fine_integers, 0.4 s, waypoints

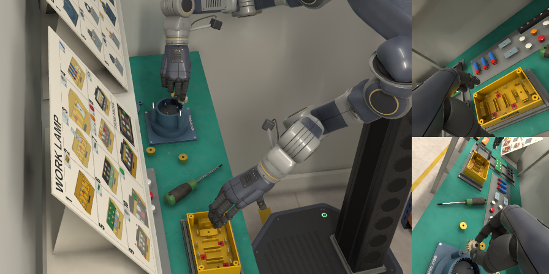R 450 -173 936, -1 0 -100, 26 96 0, 3, tips 15 34 124, 16 59 125, 6 44 69, -10 41 61, -21 40 55. L 425 247 939, 0 0 -100, -100 0 0, 96, tips 15 12 123, 21 -106 124, 4 -106 125, -13 -107 122, -28 -104 102. Base. Camera 794 1168 2146, -21 -68 -70, -96 27 3
44953,-17291,93603,-4156,-31087,24,273,1485,3385,12386,1572,5908,12491,647,4408,6852,-962,4104,6065,-2125,4026,5479,42546,24700,93934,22207,-22204,11,9600,1506,1202,12308,2110,-10567,12423,401,-10621,12530,-1253,-10688,12155,-2814,-10438,10222,0,0,0

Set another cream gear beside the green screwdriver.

44473,-10289,86927,-7296,-30525,-29,0,1498,3721,12303,1560,5617,12405,635,4396,6889,-972,4124,6061,-2093,4025,5465,42563,24680,93915,22200,-22201,21,9600,1506,1202,12308,2110,-10567,12423,401,-10621,12530,-1253,-10688,12155,-2814,-10438,10222,9,2,2
